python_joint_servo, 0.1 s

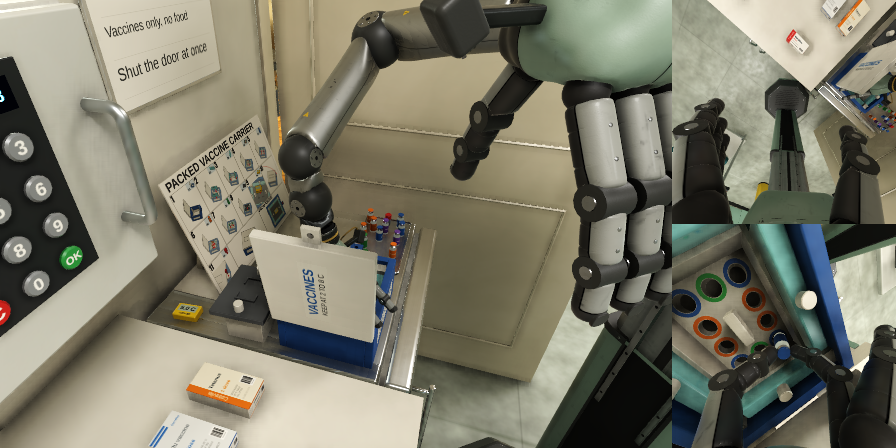R joints 72 58 -106 97 -60 7 5, 401 -291 83, -21 28 -94, -49 80 34, 13, tips 0 -16 145, 23 98 133, 0 14 146, -23 98 133. L joints 133 23 -96 114 -84 40 -88, 407 61 526, 0 0 -100, 0 -100 0, 126, tips 0 76 145, 23 -74 147, 0 -74 147, -23 -74 147. Torso joints 934. Base. Camera 595 230 665, -26 -78 -57, -95 31 1
right.servo_j([1.251, 1.017, -1.851, 1.698, -1.039, 0.118, 0.090])
right.gripper.move(0.013)
right.move_thumb(0.000, -0.016, 0.145)
right.move_index(0.023, 0.098, 0.133)
right.move_middle(0.000, 0.014, 0.146)
right.move_ring(-0.023, 0.098, 0.133)
left.servo_j([2.319, 0.403, -1.670, 1.998, -1.462, 0.707, -1.542])
left.gripper.move(0.126)
left.move_thumb(0.000, 0.076, 0.145)
left.move_index(0.023, -0.074, 0.147)
left.move_middle(0.000, -0.074, 0.147)
left.move_ring(-0.023, -0.074, 0.147)
torso.move(0.934)
base.move(0.000, 0.000, 0.000)

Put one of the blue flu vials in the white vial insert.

right.servo_j([1.248, 1.014, -1.852, 1.685, -1.036, 0.123, 0.081])
right.gripper.move(0.009)
right.move_thumb(0.000, -0.015, 0.145)
right.move_middle(0.000, 0.012, 0.145)
